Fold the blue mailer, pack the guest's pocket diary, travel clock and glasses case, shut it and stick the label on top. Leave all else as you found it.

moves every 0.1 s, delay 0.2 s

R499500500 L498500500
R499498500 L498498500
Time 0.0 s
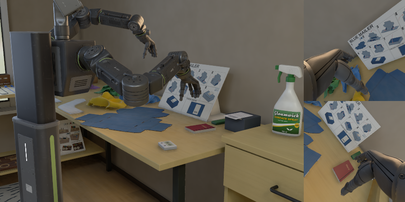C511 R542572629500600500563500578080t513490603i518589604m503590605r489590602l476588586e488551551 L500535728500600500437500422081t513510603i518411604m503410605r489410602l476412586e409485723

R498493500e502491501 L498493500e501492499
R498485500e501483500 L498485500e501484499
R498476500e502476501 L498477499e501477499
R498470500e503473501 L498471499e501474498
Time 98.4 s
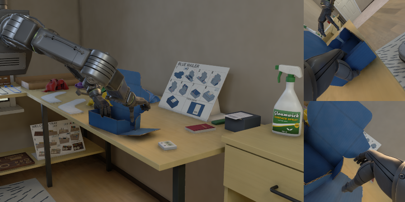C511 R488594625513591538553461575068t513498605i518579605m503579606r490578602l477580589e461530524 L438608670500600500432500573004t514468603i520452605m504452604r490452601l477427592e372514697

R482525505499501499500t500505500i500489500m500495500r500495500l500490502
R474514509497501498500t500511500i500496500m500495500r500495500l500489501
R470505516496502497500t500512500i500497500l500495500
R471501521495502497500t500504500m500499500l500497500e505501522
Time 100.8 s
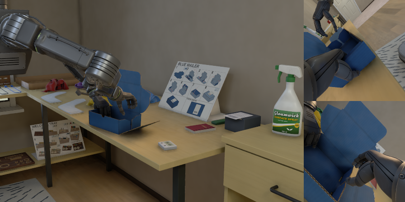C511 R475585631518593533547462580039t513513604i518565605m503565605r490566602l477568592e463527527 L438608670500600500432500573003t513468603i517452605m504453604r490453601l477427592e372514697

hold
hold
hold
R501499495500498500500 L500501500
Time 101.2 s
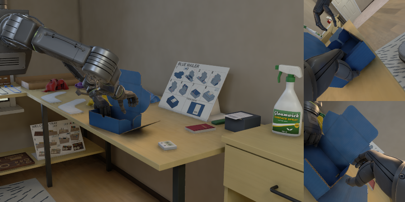C511 R475584628517592534544462581040t513513604i518565605m503565605r490566602l477568592e462525524 L438608670500600500432500573003t513468603i517452605m504453604r490453601l477427592e372514697

R504498488501496499500 L501501500
R508497470504492497500 L501502500
R510498455506488496500
R508507452507489496500
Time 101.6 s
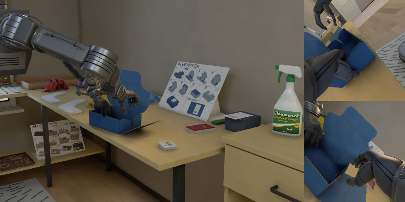C511 R477583624517592537540460582040t513513604i518565605m503565605r490566602l477568592e461524519 L438609670500600500432500573003t513469603i517452605m504453604r490453601l477427592e372514697

R504516460508492497500
R501524468508496497500
R500528473508497497500
R500531475507499497500
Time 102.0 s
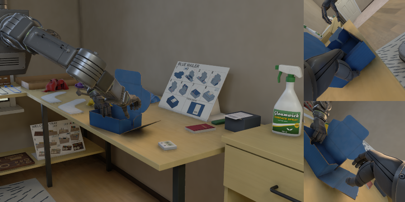C511 R480587609516587547529450582040t513513604i518566605m503565605r490566602l477568592e451530504 L439609670500600500432500573003t513469603i517452605m504453604r490453601l477427592e372514697

R502533474507500497500
R503535478508502496500
R504538486509503496500
R506533498508504497500
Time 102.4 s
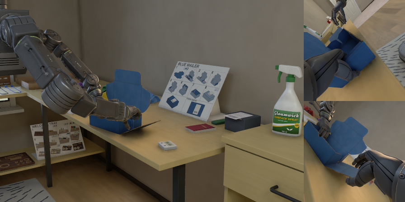C511 R481597602518581555525442577040t513513604i518566605m503565605r490566602l477568592e431550501 L439609670500600500432500573003t513469603i517452605m504453604r490453601l477427592e372514697

R510523508505503498500
R515512515
R518505517 Lt500476488i499518491
R513493519497496500500
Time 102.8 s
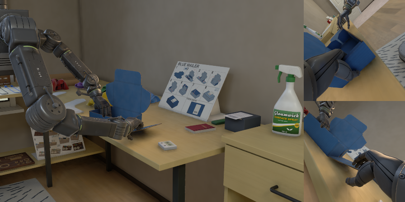C511 R484606603522577561526436572040t513513604i518566605m503565605r490566602l477568592e422562510 L439609670500600500432500573003t513468603i517452605m504453604r490453601l477427592e372514697

R505480520493488502500
R495468519488481502500e557455492
R489463518486477503500
R483463519485477503500
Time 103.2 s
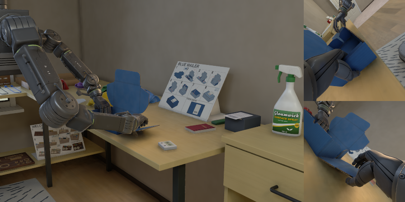C511 R487600611514581557518441579040t513513604i518566605m503565605r490566602l477568592e436555512 L439609670500600500432500573004t514469603i521453605m504453604r490453601l477427592e372514697

R478465521485478502500 L499500500
R475469523485479501500
R472473525486479500500t500501500
R472478526490483500500
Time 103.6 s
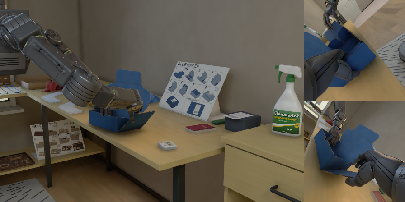C511 R479588618499590543495457590040t513512604i518566605m503566605r490566602l477568592e452539514 L439609670500600500432500573004t514469604i521453605m504453604r490453601l477427592e372514697

R473482524495489500500
R480489518499494500500
Li496518491
R495498503
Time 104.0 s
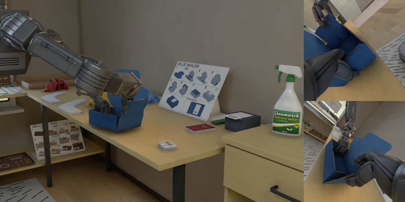C511 R470581626493594534481465592041t513512604i518566605m503566605r490566602l477568592e457535521 L439609670500600500432500573004t514469604i521453605m504453604r490453601l477427592e372514697

R498499500500500500500t500502500
R499500500
Lt502474488i500517492
hold
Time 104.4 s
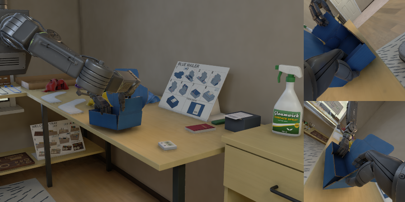C511 R469581626493594535480465591040t512513604i518566605m503565605r490566602l477568592e457534521 L439609670500600500432500573004t512469603i516453605m504453604r490453601l477427592e372514697

hold
R502496497
R507490492499500500500
R513485485499502500500
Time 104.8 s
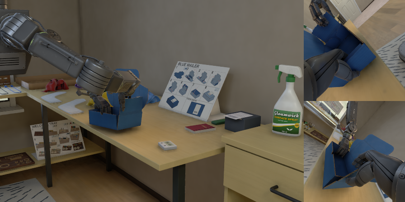C511 R470581626493594534480465591040t512513604i518566605m503565605r490566602l477568592e458535521 L439609670500600500432500573004t513469604i518453605m504453604r490453601l477427592e372514697

R518483480500504500500t501501500
R520484478502505500500
R520488478504506500500
R515492484503505500500t500499500
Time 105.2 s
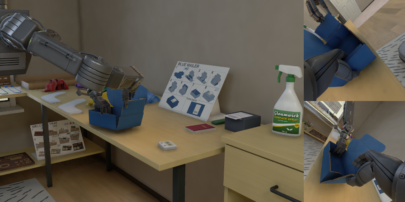C511 R476575620494594535484465592039t513513605i518566605m503565605r490566602l477568592e457530516 L439609670500600500432500573004t513469604i518453605m504453604r490453601l477427592e372514697

R508497491
hold
hold
hold
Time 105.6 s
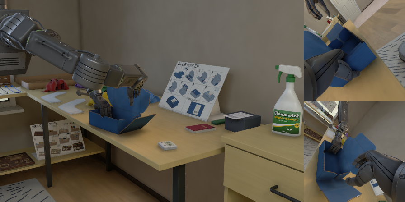C511 R480573616495593538488462592040t513513605i518566605m503565605r490566602l477568592e456529513 L439609670500600500432500573004t513469604i518453605m504453604r490453601l477427592e372514697

hold
hold
R498500500
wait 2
R499501498i500501500m500501500l500501500
R504505489498498500500t500494500i500506500m500506500r500506500l500506500 L499501500500502500500
R510509478496495499500t500492500i500508500m500508500r500508500 L499501500500504500500
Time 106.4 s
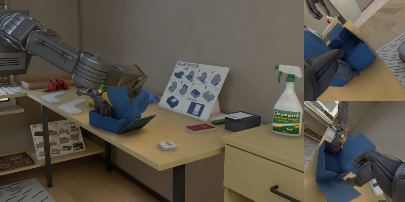C511 R480573616495593537488462592040t513513605i518566605m503566605r490566602l477568592e456529513 L439609670500600500432500573004t513469604i518453605m504453604r490453601l477427592e372514697

R515512470494493499500 L499501500500506500500
R516513467493492498500 L500501500500506500500t503475487i498518490
R516513467492493498500l500502500 L499502500500506500500
R516513467492493498500 L499502500500506500500
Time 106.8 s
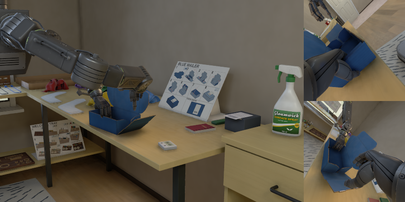C511 R485576607494595531481468593055t513505605i518573605m503573605r490574602l477574592e456529511 L439609670500600500436500577004t513469604i518453605m504453604r490453601l477427592e372515697

R516513468493493499500 L499502500500507500500
R514512470493493499500 L499501500500506500500
R510508479495495499500 L499501500500504499500
R504504490
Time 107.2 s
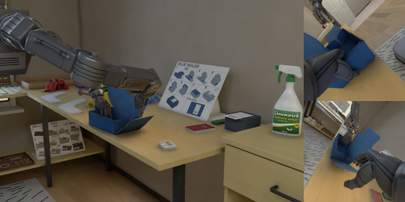C511 R491581595493597523472476593056t513505605i518573605m503573605r490574602l477574592e456528510 L439609670500600500443500582004t514469603i519452605m504453604r490454600l477427592e373517696

hold
hold
hold
hold
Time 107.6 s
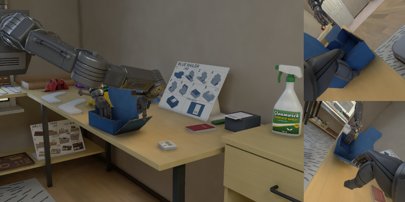C511 R492582593493598520470479593056t513505605i518573605m503573605r490574602l477574592e456527510 L439609670500600500444500583004t514469603i519452605m504453604r490454600l477427592e373517696

R504515503505498501500 Lt500475488i498519491r500502499
R510528506509496503500
R513538509512495504500
R510538512512495504500
R498529518509496502500
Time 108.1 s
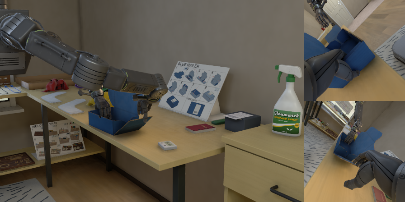C511 R495588594490596526467472590056t513505605i518573605m503573605r490574602l477574592e456534517 L439609670500600500444500583004t513469603i516452605m504453604r490454600l477427592e373517696

R487516523505497501500
R481498526503495500500
R478485527502492501500 Lt502474487i501517492m500506497
R477480531500489500500m501504500 Lt503472486i501515493m500504498r500499501
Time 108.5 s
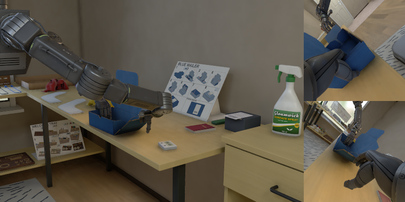C511 R494596600485592536464461585054t513505605i517572605m503571605r490574602l477574592e456540525 L439609671500600501444500583004t512470604i516454604m504454603r490454600l477427592e373517696

R476481534496486499500m502504501
R479479534495485497500
R477481534495485497500 Lt503474488i501517492r500502499
R476488533494488496500m501501500
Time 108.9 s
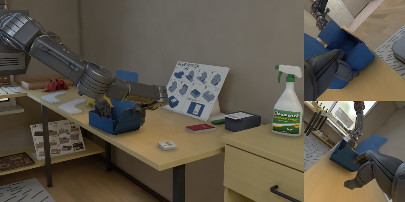C511 R487589611481592534453461579056t513505605i518573605m503574605r490574602l477574592e458538530 L439609670500600500444500583004t512469603i515453605m504453604r490454601l477427592e373517696

R475495532493491495500
R476503531492494494500
R477508529492496493500
R479515525492498493500
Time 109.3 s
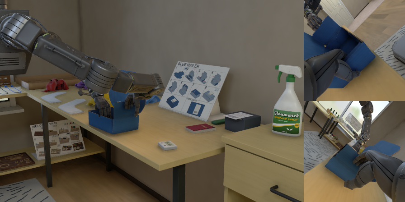C511 R478585623481595523440470574056t513505605i518573605m504574606r490574602l477574592e461536539 L439609670500600500444500583004t513470604i518453605m504453604r490454600l477427592e373517696

R482520521492499493500m499502500
R486525515491500493500
R490526510491500492500i500502500
R494519505493500494500
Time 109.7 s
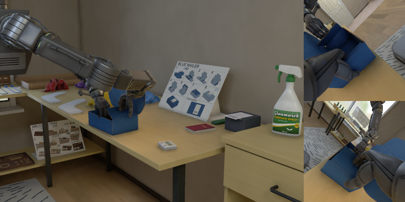C511 R471591631489599513436483575055t513505605i518573605m504572605r490574602l477574592e461536546 L439609670500600500444500583004t513470604i518453605m504453604r490454600l477427592e373517696

hold
hold
hold
R497506500500501500500t500503500i500496500m500498500r500497500l500499500
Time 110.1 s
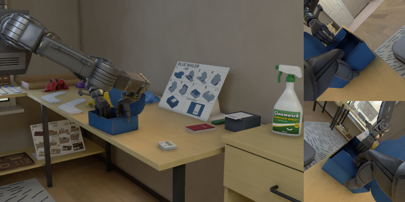C511 R470596633495600505435493576057t513505605i518574605m503574605r490574602l477574592e460537549 L439609670500600500444500583004t513470604i518453605m504453604r490454600l477427592e373517696

R495511500500502500500t500505500i500494500m500495500r500495500l500497500
R495514500t500505500i500494500l500497500 Lm500505498r500503499
R497515500t500505500i500494500m500495500r500495500l499499499
R499515499t500504500i500495500m500495500r500495500l499502499
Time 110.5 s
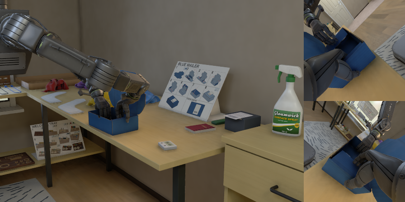C511 R469598633495600506436493577052t513507605i518571605m503573605r490572602l478571593e460537549 L439609670500600500444500583004t513469604i518453605m504453604r490454600l477427592e373517696

R501515497t500504500i500500501m500501500r500495500l499503498
R501514497499500499500t500506499i500498500m500499500r500496500l499499498
R502513497498500498500t500506499i500497500l499497498
R502511496t500506499i500494499m500497500l500495498 Lr501504498
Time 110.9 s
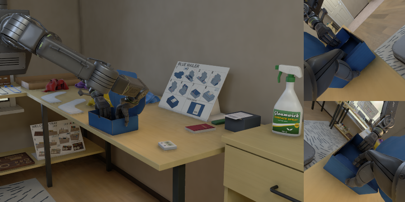C511 R469603633495600506437493577043t513512605i518567605m503568605r490565602l478568593e459540550 L439609670500600500444500583004t513469604i518453605m504453604r490454601l477427592e373517696

R502509496t500505500m500497500l500496499
R503507495499501499500t500505500i500495500m500497500l500497500
R503505496t500504500m500497500r500499500l500497500
R503504496498500498500t500504500i500495500m500497500l500497500
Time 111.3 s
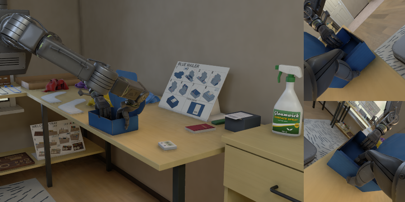C511 R470606632497600504437495577035t513517604i518563605m503566605r490564602l477563592e458541550 L439609670500600500444500583004t513469604i518453605m504453604r490454600l477427592e373517696

R502502496498500498500t500504500i500495500m500497500l500497500
R502502496497500498500t500505499i500494499m500497500r500499500l500497500
R501501497498500498500t500506499i500493499m500496500l500497500
Rt500506498i500491498m500495499r500499500l500497500
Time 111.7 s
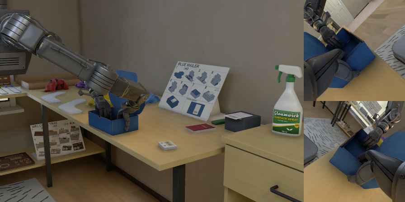C511 R471607630498600502437497578027t513523604i518562605m503563605r490563602l477559592e458540550 L439609670500600500444500583004t513469604i518453605m504453604r490454600l477427592e373517696

Rt500506498r500498500
R499501499500500500500t501507498i500490498 L499501499
Rt501508498m500496499
Rt501509497i499490498m500495499r500498500
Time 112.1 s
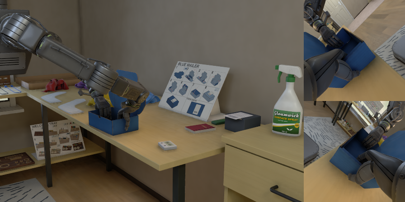C511 R471607630500600501437499578023t513525603i518560605m503561605r490561602l477557592e458540550 L439609670501600500444500583004t513469604i518453605m504453604r490454600l477427592e373517696

Rt501511497i499490498l500499500 L499500500
Rt501513496i499489498m500495499r500498499
Rt501514496r500498499l500499500
R501501499t501516495i500488497m500495499l500499500
R502502498499500499500t502517495i500487497m501494499 L499500501
R502503498t502518494i500486497l500498500 L499500502t502476488m500504498r500505497
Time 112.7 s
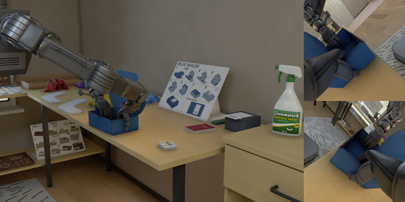C511 R471607630499600501437499578021t513526603i517559605m503560605r490559602l477556592e458540550 L439609670500600500444500583004t513469604i518453605m504453604r490454600l477427592e373517696

R502504498t502518493i499485496m500492498
Rt502519493i499484496 L499501501
R502505498t502520492i499483495r500498500
hold
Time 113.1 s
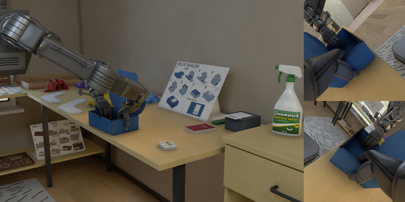C511 R471607630500600501437499577020t513527603i517559605m503560605r490559602l477555592e458540551 L439609670501600500444500583004t513468603i518452605m504452604r490453600l477427592e373517696

Rt502522491i500482495m501491497l500497500
hold
Rt502524489i499481494m501490497r500497500
hold
Rt502526488i499480494m500490497r500496499l500498499
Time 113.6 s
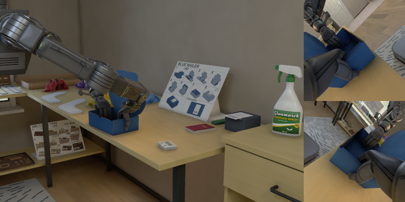C511 R471607630500600501437499577020t514527603i518559605m504560605r490559602l477555592e458540551 L439609670501600500444500583004t513468603i518452605m504452604r490453600l477427592e373517696

hold
R501505498
hold
Rt502525488i499482494m500492498r500498500l500498500
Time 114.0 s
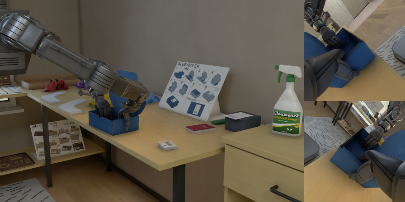C511 R472608630500600501437499577014t514529603i518556605m504557604r490557601l477554591e458540551 L439609670501600500444500583004t513468604i518452605m504452604r490454600l477427592e373517696

hold
hold
Rt503521490i499485495m500494499r500498500
hold
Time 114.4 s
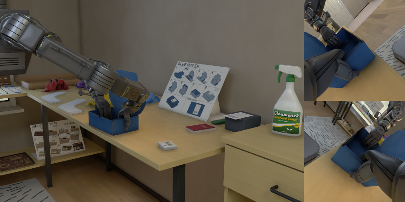C511 R472608629500600500437500578004t513534601i518550604m504552603r490555601l477552591e458540551 L439609670500600500444500583004t513469604i518453605m504453604r490454600l477427592e373517696

R499500500
R499499500t503522489i500484494m500494498r500498500l500499500
R499497500t503524488i500483493m500492497
R499495500
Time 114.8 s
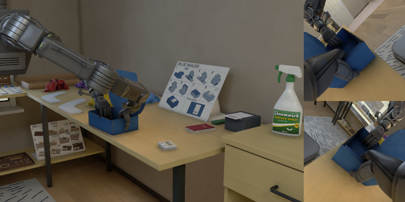C511 R472608629500600500437500578004t513534602i517550605m503551604r490553601l477552591e459540550 L439609670500600500444500583004t513469604i518453605m504453604r490454600l477427592e373517696

R499495500r500498500
hold
hold
hold
